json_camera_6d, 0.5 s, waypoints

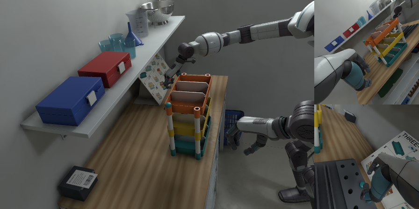R 110 -117 1599, 12 82 56, -92 30 -25, 20, tips 24 30 133, 25 87 135, 9 55 92. L 291 147 823, -11 76 64, 78 47 -41, 20, tips 22 -38 153, 34 -78 154, 9 -78 154. Base. Camera 883, -12 -82 -55
{"right": {"position": [0.110, -0.117, 1.599], "rotation": [0.376, 0.485, -0.790, -0.919, 0.303, -0.252], "gripper": 0.020, "thumb": [0.024, 0.030, 0.133], "index": [0.025, 0.087, 0.135], "middle": [0.009, 0.055, 0.092]}, "left": {"position": [0.291, 0.147, 0.823], "rotation": [0.616, -0.454, 0.643, 0.779, 0.470, -0.415], "gripper": 0.020, "thumb": [0.022, -0.038, 0.153], "index": [0.034, -0.078, 0.154], "middle": [0.009, -0.078, 0.154]}, "base": [0.000, 0.000, 0.000]}

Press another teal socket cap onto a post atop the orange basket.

{"right": {"position": [0.112, -0.109, 1.612], "rotation": [0.376, 0.488, -0.788, -0.919, 0.302, -0.252], "gripper": 0.021, "thumb": [0.024, 0.030, 0.133], "index": [0.025, 0.087, 0.136], "middle": [0.009, 0.055, 0.093]}, "left": {"position": [0.290, 0.147, 0.823], "rotation": [0.616, -0.454, 0.643, 0.779, 0.470, -0.415], "gripper": 0.021, "thumb": [0.022, -0.038, 0.153], "index": [0.034, -0.078, 0.154], "middle": [0.009, -0.078, 0.154]}, "base": [0.000, 0.000, 0.000]}
